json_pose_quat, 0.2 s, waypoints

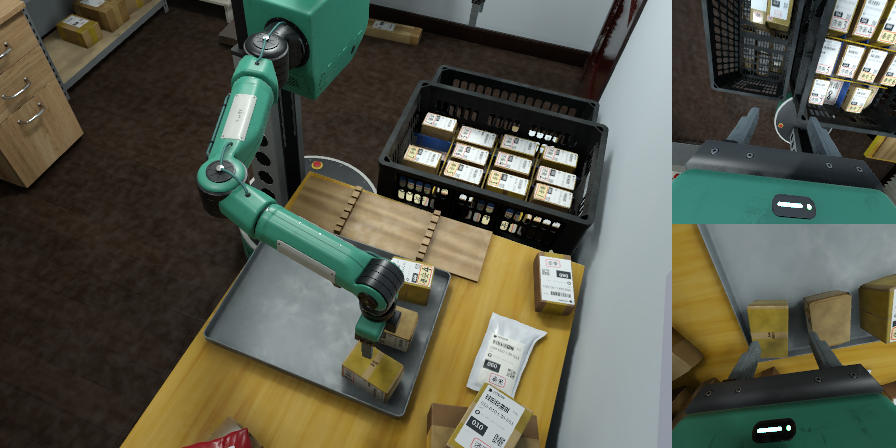R 592 -662 889, 2 1 -100, -8 100 1, 71. L 414 322 1050, 0 1 -100, 11 -99 -1, 72. Base. Camera 771 -1138 1916, -30 53 -79, 87 49 0
{"right": {"position": [0.592, -0.662, 0.889], "rotation": [0.008, -0.041, 0.999, 0.005], "gripper": 0.071}, "left": {"position": [0.414, 0.322, 1.050], "rotation": [0.003, -0.998, -0.056, 0.000], "gripper": 0.072}, "base": [0.000, 0.000, 0.000]}

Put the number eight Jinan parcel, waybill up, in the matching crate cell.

{"right": {"position": [0.584, -0.691, 0.870], "rotation": [-0.001, 0.043, 0.999, 0.003]}, "left": {"rotation": [0.002, -0.998, -0.056, -0.006]}}
